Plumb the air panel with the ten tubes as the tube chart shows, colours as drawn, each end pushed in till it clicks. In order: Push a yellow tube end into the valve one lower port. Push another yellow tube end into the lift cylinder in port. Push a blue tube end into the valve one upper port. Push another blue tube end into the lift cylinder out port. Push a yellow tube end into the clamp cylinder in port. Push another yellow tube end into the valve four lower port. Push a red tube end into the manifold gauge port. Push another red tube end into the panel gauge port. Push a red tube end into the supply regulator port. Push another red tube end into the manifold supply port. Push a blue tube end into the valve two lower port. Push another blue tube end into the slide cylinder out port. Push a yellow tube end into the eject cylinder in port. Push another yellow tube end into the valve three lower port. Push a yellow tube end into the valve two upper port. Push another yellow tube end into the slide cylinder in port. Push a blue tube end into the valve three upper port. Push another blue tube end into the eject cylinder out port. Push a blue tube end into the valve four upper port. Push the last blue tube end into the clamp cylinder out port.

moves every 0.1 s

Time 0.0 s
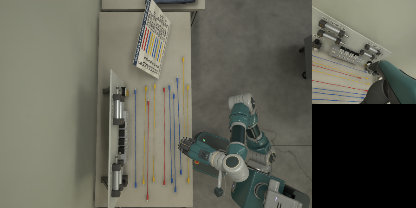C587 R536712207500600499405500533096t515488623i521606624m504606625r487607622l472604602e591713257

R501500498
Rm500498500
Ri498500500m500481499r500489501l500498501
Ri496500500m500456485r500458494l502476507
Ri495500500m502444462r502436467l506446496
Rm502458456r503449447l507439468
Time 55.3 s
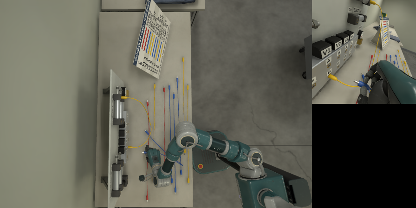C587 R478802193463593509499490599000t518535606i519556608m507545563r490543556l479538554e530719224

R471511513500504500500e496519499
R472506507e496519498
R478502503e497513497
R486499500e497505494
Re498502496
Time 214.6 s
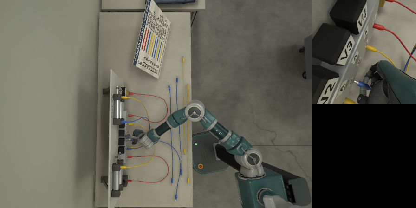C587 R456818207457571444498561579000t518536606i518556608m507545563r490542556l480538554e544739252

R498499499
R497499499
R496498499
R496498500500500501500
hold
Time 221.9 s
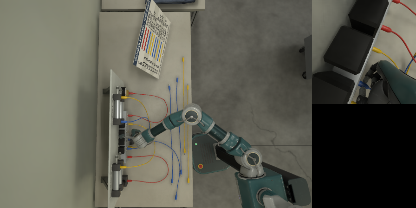C587 R454818207466575443501561579004t519533606i518560609m507545563r490542556l479538554e541739248

R501499499t499492500i499509498m500499506r500497503l501500502
Rt499496500r500499506l500501504
Rt499499500i500503500m500500506r500499504
Ri500499500m500500506
Rr500500502l500500501
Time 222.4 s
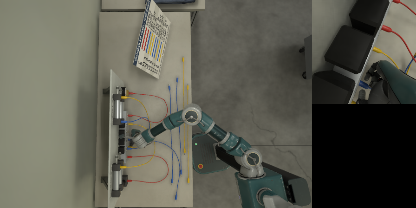C587 R453818207466575443501561579013t518528606i517567608m507544572r490540562l478538558e541739247

Ri500499500r500500502l500500501
Rr500500502
R502498500r500500502l501501501
R505495502r500500502
R509490505r500500502
R516485508501498500500
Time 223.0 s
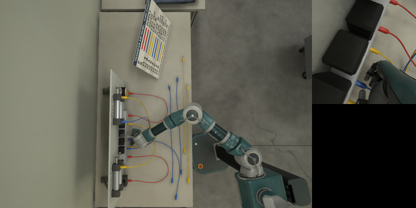C587 R455816208466575443501561579012t518528606i517566608m507544574r490540565l479539560e542738249

R523482508502496500500
R533478505503493501500
R542475502505490501500
R547473500506488501500
R548473498506487501500e533492524
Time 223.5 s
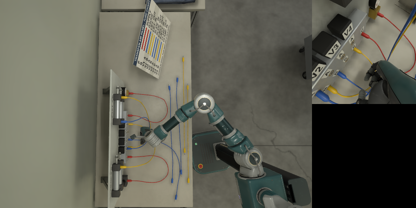C587 R474804211473578444489555583012t518528606i517566608m507544574r490540566l479539560e556734263

R548477490506486501500e526494517
R546481479506485501500
R541488468507485502500
R535495460507484504500
R529501453506484505500
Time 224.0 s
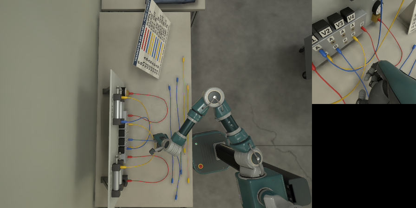C587 R497796200483584448464543582012t518528606i517566608m507544574r490540566l479539560e564732267

R524505450506485505500e475494483
R520508448505487504500e467493475
R518509447505488504500e463495469
R517510447505488505500e462498464
R517510447504487505500e463499458
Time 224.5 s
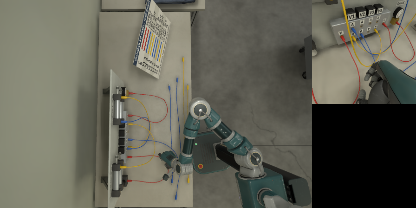C587 R507801172488588454441531574012t518528606i517566608m507544574r490540566l479539560e545729252

R517511447504487504500
R517511447505487505500
R518512447505486505500
R518512448504485506500
R519512449503485506500e480507449
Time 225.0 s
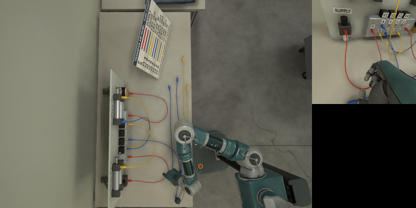C587 R516807144491591459421518558012t518528606i517566608m507544574r490540566l479539560e528732224

R520512450502484506500
R520512453501483506500
R520512457501482506500
R518513462501483506500
R516515466501484506500
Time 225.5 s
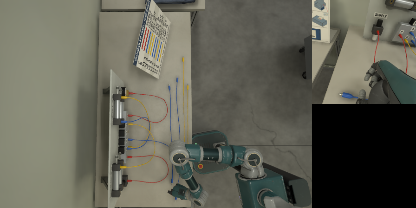C587 R526814120493591460405507531012t518528606i517566608m507544574r490540566l479539560e523737199

R512519475501486505500
R508522484500489504500
R505520493500493503500
R502514498500496502500
R501507499
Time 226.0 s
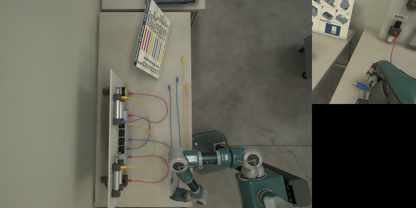C587 R530824113494591460401500514012t518528606i517566608m507544574r490540566l479539560e523743192

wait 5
R500500499
hold
hold
hold
R500501500
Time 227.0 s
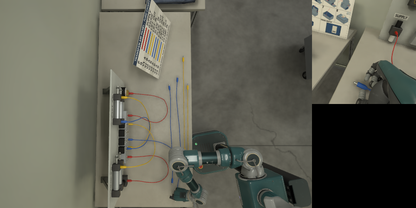C587 R530825113494591459401500514012t518528606i517566608m507544574r490540566l479539560e523744192

R499503499500501500500
R498504499500502500500
R498504498
R498505498500502500500
R499505499
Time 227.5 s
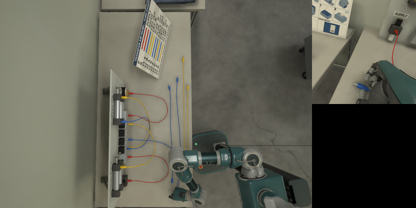C587 R528827112493591459401500516012t518528606i517566608m507544574r490540566l479539560e523746191

R500505499
R500505499
R500505499500501501500
R500505499
R500506499e500501496
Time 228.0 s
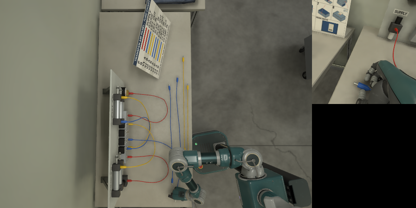C587 R527830112492591459402500518012t518528606i517566608m507544574r490540566l479539560e524748190

R501506499
R501505499
R501505499
hold
R501499500
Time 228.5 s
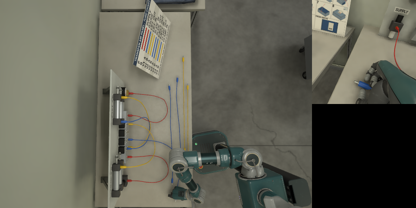C587 R527832112492591459402499518012t518528606i518566607m507544574r490540566l479539560e524748189

Rt499500501
hold
hold
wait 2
Rt500505500i500495500
R501501499
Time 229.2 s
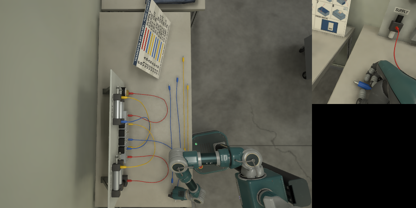C587 R527832112492591459402500518009t517530607i518564608m507544574r490540566l479539560e524748190

Ri501495500
Ri501495500
Ri501495500
Rt500501500i501495500
Rt500498500i500499500
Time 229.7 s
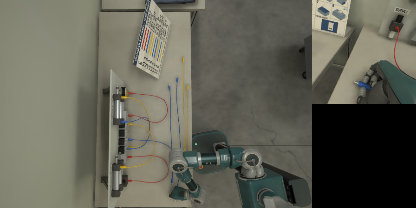C587 R527832112492591459402500518003t518533606i519558608m507544574r490540566l479539560e524748189

Rt500507496i501493495m500500499r500500499l500500499
Rt502516491i503486490m500500497r500500497l500500497
Rt502521488i504482487
Rt502516491i503486491m500500497r500500497
Rt501513494i502488494m500500497r500500497l501501497
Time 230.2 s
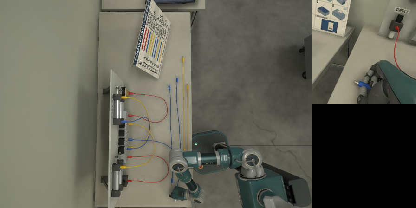C587 R527832112492591459402500518000t518535605i519557607m507544570r490540562l479539557e524748189

R501501499t501509496i502491496m500500497
Rm500500497r500500497
Rt501510495i498489494m500500497r500501497l500500498
Rt502512493i501487492m500500497l500500498
Rt502514492i502486491m500500497r500501498l500500498
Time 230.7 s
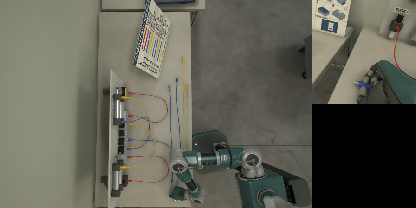C587 R527832112492591459402499518000t518535606i519557607m507544565r490541558l479540553e524748189

Rt502517490i503484490m500500497r500501498l500501498
Rt503519489i504482489m500501498
Rt503520487i504480486r499501499
Rr499501499l500501499
Rr499502499
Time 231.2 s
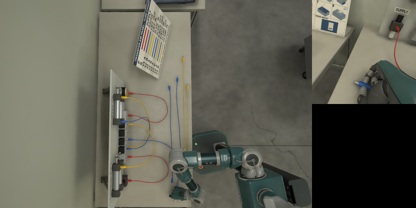C587 R527832112492591459402499518000t518535606i519556607m507545563r490542556l478542551e524748189

hold
Rl502497503
hold
hold
Rl501499502
Rl501499501
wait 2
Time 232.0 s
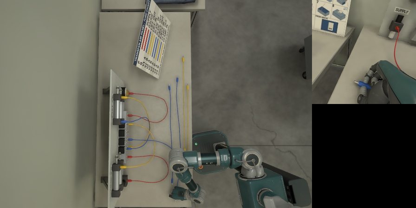C587 R527832112492591459402499518000t518535606i519556607m507545563r490543556l480538554e524748189

hold
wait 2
R501495500
R501488501
R497480503500503499500
R492476506500506499500
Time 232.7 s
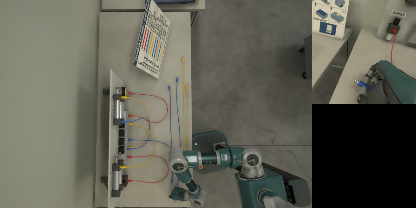C587 R526826113492591460402501521000t519536606i519556607m507545563r490543556l480538554e523745191

R485475512500510498500
R477475518500515497500
R472475522500518496500
R471474522500519496500
R469473521500519496500
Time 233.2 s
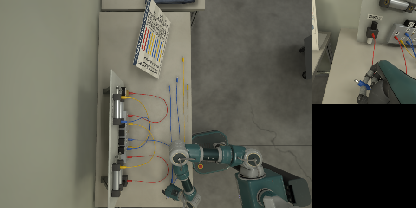C587 R512812124486592462413507549000t519536605i519556607m507545563r490543556l480538554e523736201

R467473520499518496500
R466472518499518497500
R466471517498518497500
R465471515498518497500
R463471515498518497500
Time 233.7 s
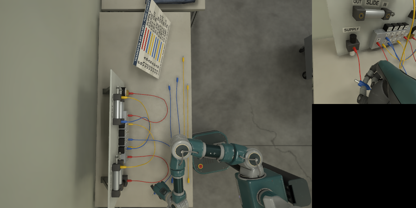C587 R492797134480591465435514574000t519536605i519556607m507545563r490543556l480538554e525729209

R463471514498518497500
R464470515498517497500
R467473515498517497500
R471475515498518498500
R477480511499519500500
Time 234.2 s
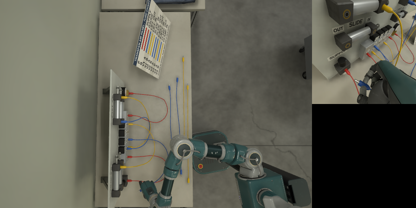C587 R474783142474591468464521591000t519536605i519556607m507545563r490543556l480538554e525724210

R483485509500519501500
R486487508500519501500
R487487509500518500500
R488489508501516500500
R491491507501514501500
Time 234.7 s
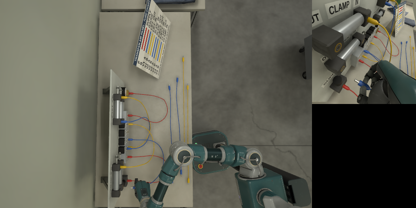C587 R466776147465591479495520598000t519536605i519556608m507545563r490543556l480538554e525722203

R494493504500510501500
R497495502500506500500
R499497501500503500500
hold
hold
hold
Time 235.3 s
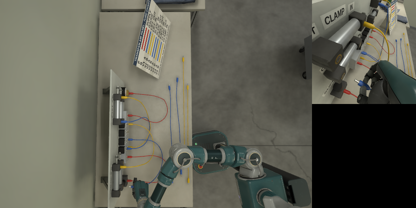C587 R464775148463591482503521598000t519536605i519556608m507545563r490543556l480538554e525722201

hold
hold
R502500499
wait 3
R499499500500499499500
R496499500500497497500
R491499499500495495500
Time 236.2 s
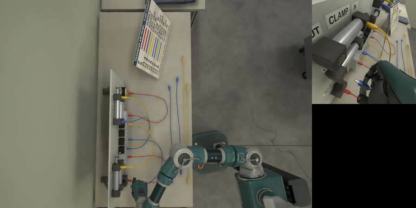C587 R462775149467592481500521598000t519536605i519556608m507545563r490543556l480538554e525722200

R489499500500495495500
R490499500500496496500
R494499500500497497500
R496499499
R497499499
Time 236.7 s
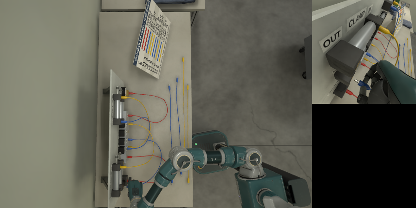C587 R458775149474594479496521598000t519536605i519556608m507545563r490543556l480538554e524723197

R497500499
R498500499
R498499499
R498499499
R497499500
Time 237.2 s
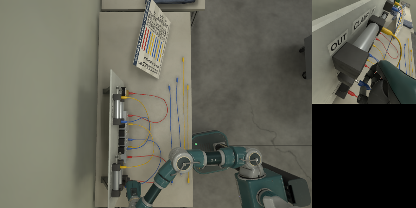C587 R456775149473594479496521598000t519536605i519556608m507545563r490543556l480538554e524723195

R497500500
hold
hold
R497499500
R495499500
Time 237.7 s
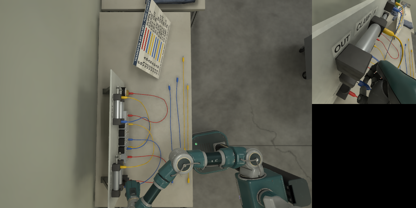C587 R454775149474594479496521598000t519536605i519556608m507545563r490543556l480538554e524723194

R494499499
R493499499
R492499500
R492499500
R493499499
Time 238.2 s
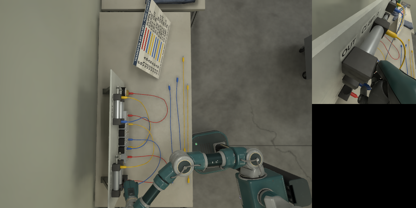C587 R452775149474594479496521598000t518536605i519557608m507545563r490543556l480538554e524724192

hold
R494500500
hold
hold
R497500499
R500500499
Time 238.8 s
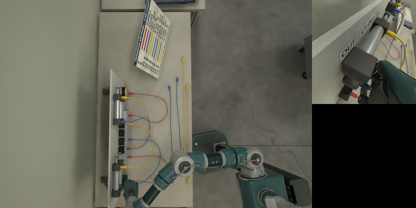C587 R452775149473594479496521598000t517536605i519557608m507545563r490543556l480538554e524724192

R503500499
R505500499
hold
R504499499
hold
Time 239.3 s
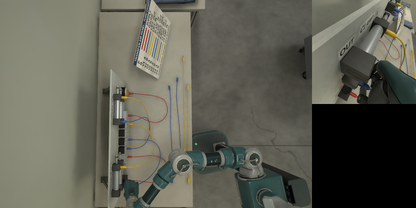C587 R453775149473594479496521598000t519536605i519556607m507545563r490543556l480538554e524723193

hold
Rt501515491i503484490l500500501
Rt500505497i501494497l500500501
Rt500499500i499500500l501500500
Rt500499500i500501500l501500500
Rt500498500i500502500
Rt500498499i500502499
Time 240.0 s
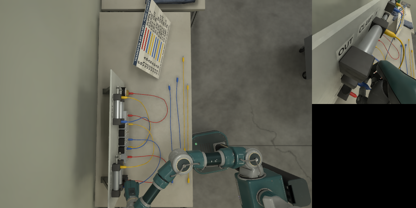C587 R453775149473594479496521598003t520533606i518559608m507545563r490543556l479538554e524723194

Rt499494500i499506499m500500502r500499501l500500501
Rt498493502i498509500m500499506r500499502l500500503
Rt498496501i499506500r500499505
Rm500500506r501497505
Rm500500506r500498506l501500501
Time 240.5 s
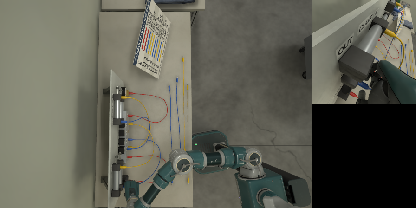C587 R453775149473594479496521598013t518527606i517566607m507544570r490541561l479538557e524723194

Rl500500501
Rr500501503
Rr500500502l500501501
Rr500500502
R504494501l501501501
R509489502l500501501
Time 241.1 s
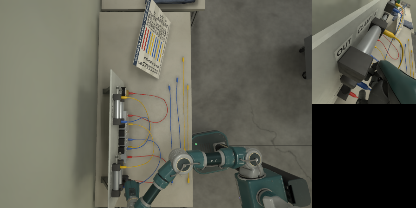C587 R454773149473594479496521598012t518527606i517566607m507544574r490540566l479539559e524723194

R518486503
R527487503
R539492502501500501500e505484521
R549499503502501501500e508479523
R553504507e510477523
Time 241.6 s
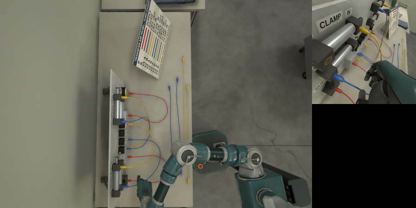C587 R473770151471594480496519598012t518527606i517566607m507544574r490540566l478539559e527715205

R551507513501502500500e512476523
R544511525502504500500e512481526
R536515535502505499500e511493532
R526518543502508499500e509504535
R519519546502510500500e509508535
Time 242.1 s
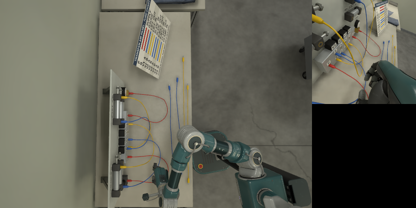C587 R492777169469594486506517598012t518527606i517566607m507544574r490540566l478539559e533708221

R513520548502510500500e510510534
R510520548502509499500
R507520549502509500500
R507520549502509500500
R506519548503509500500
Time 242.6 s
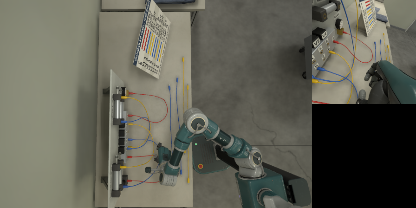C587 R496788196467594494523514596012t518527606i517566607m507544574r490540566l478539559e540715240

R506519548503508500500
R506520548502508501500
R506520549502509501500
R506519549502509500500
R506519549502508500500
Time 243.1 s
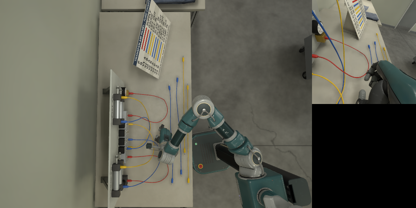C587 R498799223467594503538511592012t518527606i517566607m507544574r490540566l478539559e550723256

R506519549502508501500
R506519548502508501500e523520521
R506519548502509501500e523519519
R506519548502509500500e521519516
R505519549502508500500e520517514
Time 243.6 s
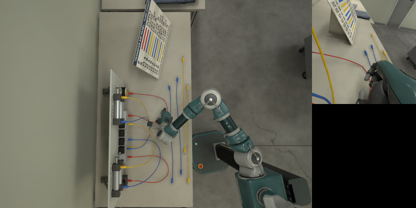C587 R500810250467594510551508585012t518527606i517566607m507544574r490540566l478539559e562732267

R506519549503508501500
R508518549503508501500
R510515549502509501500
R512513549502509501500
R514511549502509501500
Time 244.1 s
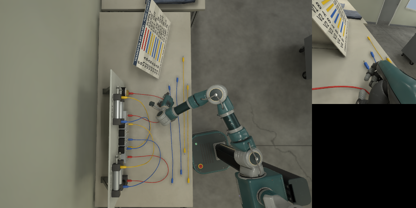C587 R505819278469593519564506576012t518527606i517566607m507544574r490540566l478539559e572738272

R517509549502511500500
R519506549502513500500
R522503548502514500500
R524500547501514500500
R526497546501514499500
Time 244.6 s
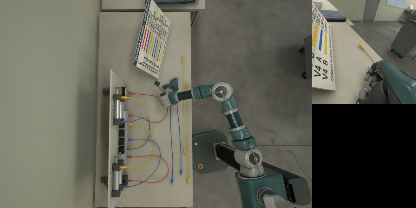C587 R516822305475593528581504558012t518527606i517566607m507544574r490540566l478539559e580740275

R528495545502515499500
R528494544502515500500
R529493544502515500500
R530493543501514499500
R528493540501513499500
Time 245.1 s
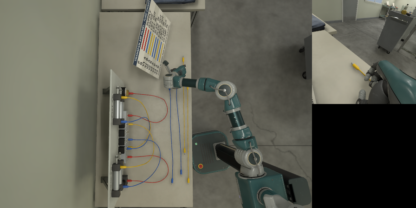C587 R531819330485592535594502534012t518527606i517566607m507544574r490540566l478539559e584741277

R518495525501508500500
hold
hold
R501499498501500500500
R501499499
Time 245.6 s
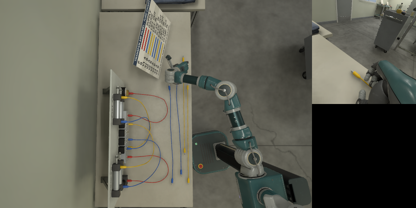C587 R534819334487592537595502530012t518527606i517566607m507544574r490540566l478539559e584741277

R503499502500501500500
R513498517501506500500
R522498531501511499500
R520507529501513499500
R513516518501511500500
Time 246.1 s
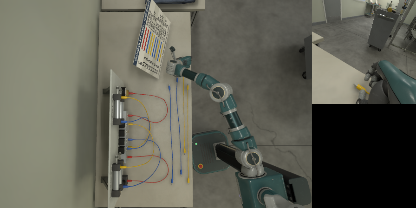C587 R541821346494592540599501515012t518527606i517566607m507544574r490540566l478539559e578742275

R507516507501508499500
R503512500501505499500
R502506497
hold
hold
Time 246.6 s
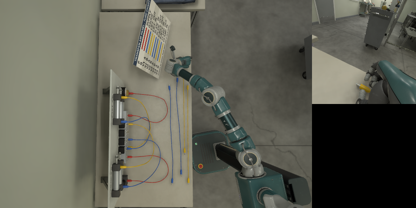C587 R542826348497591541600499508012t518527606i517566607m507544574r490540566l478539559e570747271

hold
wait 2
R502498497
R502497496
hold
hold
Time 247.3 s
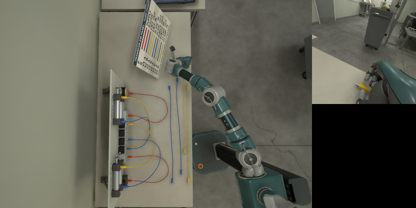C587 R542826347497591541600499509012t518527606i517566607m507544574r490540566l478539559e570747271

hold
R503499498500500501500
R504501497
R505502497500501501500
R505503496
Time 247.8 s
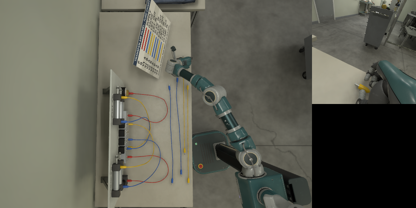C587 R543827347496591541600500508012t518527606i517566607m507544574r490540566l478539559e571747271

R504503496
R504504497
R503504497499501501500
R503504497
R503504497
